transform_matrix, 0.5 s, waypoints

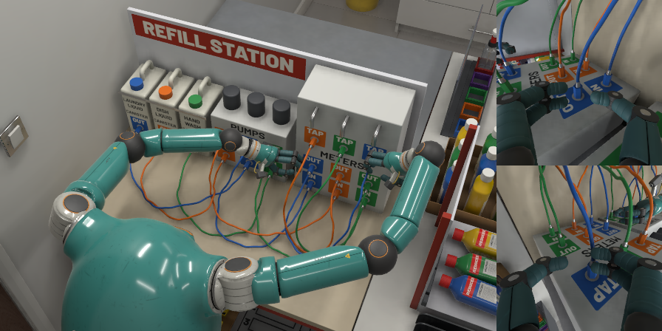R 578 -416 249, 20 55 -81, -2 83 56, 30, tips 0 -24 130, 12 23 131, -12 23 131. L 582 -181 146, 24 -84 -49, 6 52 -86, 30, tips 0 24 129, 12 -23 130, -12 -23 130. Base. Camera -555 -588 1623, 57 29 -77, 42 -91 -3
right matrix: -0.979 -0.022 0.202 0.578 0.096 0.827 0.554 -0.416 -0.179 0.562 -0.807 0.249; gripper: 0.030; thumb: 0.000 -0.024 0.130; index: 0.012 0.023 0.131; middle: -0.012 0.023 0.131
left matrix: -0.968 0.057 0.244 0.582 -0.180 0.515 -0.838 -0.181 -0.174 -0.855 -0.488 0.146; gripper: 0.030; thumb: 0.000 0.024 0.129; index: 0.012 -0.023 0.130; middle: -0.012 -0.023 0.130
base: 0.000 0.000 0.000

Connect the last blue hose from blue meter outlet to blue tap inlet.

right matrix: -0.980 -0.024 0.198 0.461 0.061 0.908 0.414 -0.429 -0.190 0.417 -0.889 0.306; middle: -0.012 0.022 0.130
left matrix: -0.977 0.054 0.207 0.467 -0.101 0.739 -0.667 -0.148 -0.189 -0.672 -0.716 0.207; gripper: 0.029
